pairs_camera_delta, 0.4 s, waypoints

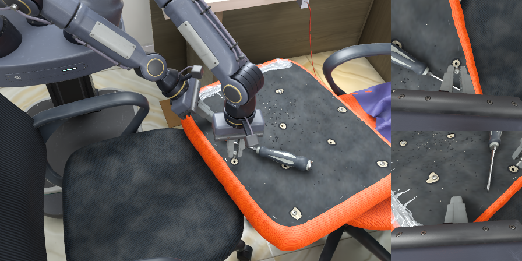R 42 -37 1098, 68 54 50, -13 76 -64, 0. L 95 50 993, 0 65 76, -99 10 -8, 11. Camera 1470, 0 -65 -76

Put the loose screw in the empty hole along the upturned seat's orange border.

R: position x=+0 y=+1 z=+2 rotation rx=+0.1 ry=-0.1 rz=+0.1 | L: position x=+1 y=+9 z=+10 rotation rx=+0.3 ry=-0.1 rz=+0.1 grip=-4
